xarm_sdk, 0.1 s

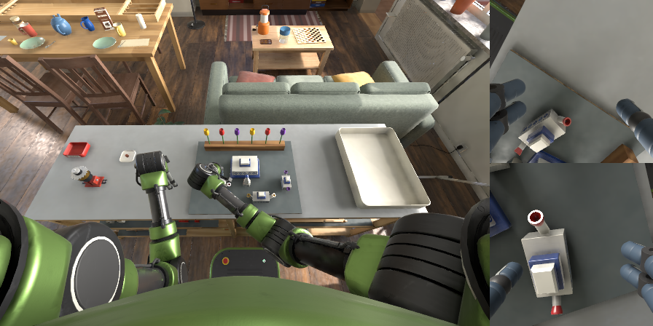R 452 132 910, 0 0 -100, -95 32 0, 92, tips 0 -55 145, 12 54 147, -12 54 147. L 455 333 989, 0 -1 -100, 86 51 0, 85, tips 0 52 145, 12 -50 146, -12 -50 147. Base. Head 0 60. Camera 98 1 1734, 49 0 -87, 0 -100 0
right.set_servo_cartesian([451.7, 131.5, 910.1, -179.9, -0.2, -108.9])
right.set_gripper_position(618)
right.move_thumb(0.0, -55.0, 145.3)
right.move_index(11.5, 53.8, 146.5)
right.move_middle(-11.5, 53.8, 146.5)
left.set_servo_cartesian([455.0, 333.2, 989.3, -180.0, 0.3, 120.9])
left.set_gripper_position(571)
left.move_thumb(0.0, 51.6, 145.3)
left.move_index(11.5, -50.2, 146.3)
left.move_middle(-11.5, -50.2, 146.8)
base.move(0.0, 0.0, 0.0)
head.move(-0.1, 60.3)

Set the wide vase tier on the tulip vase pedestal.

right.set_servo_cartesian([484.8, 147.4, 905.3, -179.9, -0.3, -107.4])
right.set_gripper_position(622)
right.move_thumb(0.0, -55.3, 145.3)
right.move_index(11.5, 54.2, 146.5)
right.move_middle(-11.5, 54.2, 146.5)
left.set_servo_cartesian([455.3, 333.4, 989.0, -180.0, 0.3, 120.9])
left.set_gripper_position(574)
left.move_thumb(0.0, 51.9, 145.2)
left.move_index(11.5, -50.1, 146.1)
left.move_middle(-11.5, -50.3, 145.9)
